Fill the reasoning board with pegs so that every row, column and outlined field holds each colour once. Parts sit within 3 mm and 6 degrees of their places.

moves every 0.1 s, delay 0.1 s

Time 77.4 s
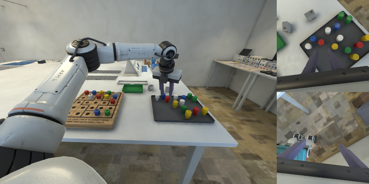C528 R604527215500600500572500430128e574482150 L541573382519593531584501445038e457512338 E545528

L525510496499503500500
L512509498
L504504500
hold
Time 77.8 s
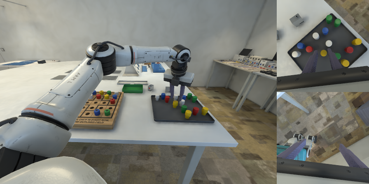C528 R604527215500600500572500430128e574482150 L554577380520594528581500441038e469514337 E545528

hold
hold
L500510500
L500519500
L500520500
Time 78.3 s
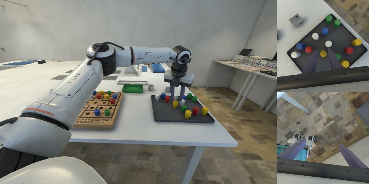C528 R604527215500600500572500430128e574482150 L554578380520594528581500441038e469515338 E545528

L500513500
L500506499
hold
L500501500
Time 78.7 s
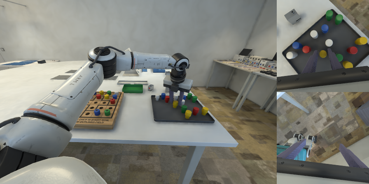C528 R604527215500600500572500430128e574482150 L554584380520594528581500441038e468517339 E545528

hold
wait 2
L500499500500500500479
hold
hold
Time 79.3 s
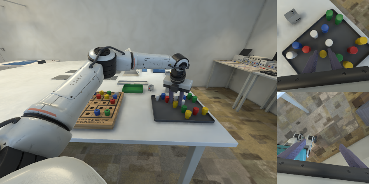C528 R604527215500600500572500430128e574482150 L554584380520594528581500441038e468517339 E545528

hold
hold
hold
L500495500
L500485500
